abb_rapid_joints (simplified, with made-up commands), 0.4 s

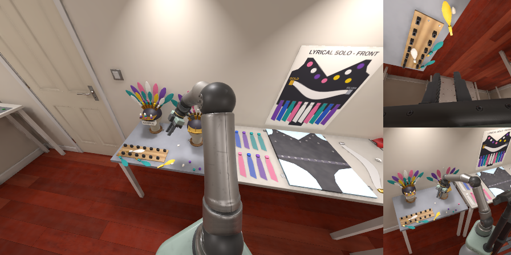R joints 25 32 12 91 31 68 64, 578 -25 278, 3 58 -81, -100 5 0, 23. Torso joints 508. Base. Head -27 40. Camera 8 111 790, 68 -35 -64, -45 -89 0
MoveAbsJ [24.5,31.9,11.6,91.4,31.2,68.2,64.0], v10, fine, tool0;
g_MoveTo 22.7;
Set_torso [508.3];
Set_base [0.0,0.0,0.0];
Set_head [-27.0,39.9];

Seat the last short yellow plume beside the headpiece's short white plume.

MoveAbsJ [24.5,31.6,11.6,91.0,31.2,68.8,64.4], v150, fine, tool0;
Set_torso [465.3];
